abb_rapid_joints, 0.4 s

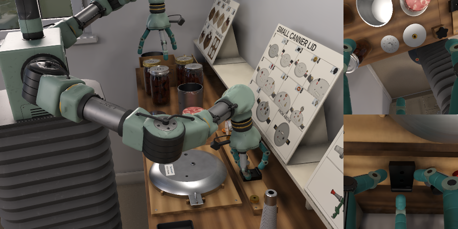R joints 69 48 -70 84 -143 102 131, 591 -349 42, 19 -3 -98, 62 78 9, 49, tips 0 -33 146, 28 16 146, -28 16 146. L joints 114 36 -91 103 -110 122 -64, 459 160 299, 0 0 -100, 0 -100 0, 142, tips 0 82 147, 71 -41 147, -71 -41 147. Torso joints 405. Base. Camera 129 -1177 673, 24 87 -43, 96 -29 -5
T_ROB_R: MoveAbsJ [69.2,47.8,-70.1,83.7,-143.4,101.5,130.8], vmax, fine, tool0;
T_ROB_R: g_MoveTo 48.9;
T_ROB_R: Set_thumb [0.0,-32.9,146.0];
T_ROB_R: Set_index [27.6,16.1,145.8];
T_ROB_R: Set_middle [-28.1,16.2,145.8];
T_ROB_L: MoveAbsJ [114.1,35.6,-90.7,102.6,-110.2,122.1,-63.7], vmax, fine, tool0;
T_ROB_L: g_MoveTo 142.1;
T_ROB_L: Set_thumb [0.0,82.0,146.6];
T_ROB_L: Set_index [71.1,-41.0,146.5];
T_ROB_L: Set_middle [-71.1,-41.0,146.5];
Set_torso [404.6];
Set_base [0.0,0.0,0.0];

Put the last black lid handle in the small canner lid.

T_ROB_R: MoveAbsJ [69.9,44.9,-71.2,76.6,-141.4,102.3,126.4], vmax, fine, tool0;
T_ROB_R: g_MoveTo 53.4;
T_ROB_R: Set_thumb [0.0,-35.1,147.0];
T_ROB_R: Set_index [30.1,17.0,146.9];
T_ROB_R: Set_middle [-30.6,17.2,146.9];
T_ROB_L: MoveAbsJ [114.1,35.7,-90.7,102.7,-110.1,122.1,-63.5], vmax, fine, tool0;
Set_base [0.1,-0.2,0.0];
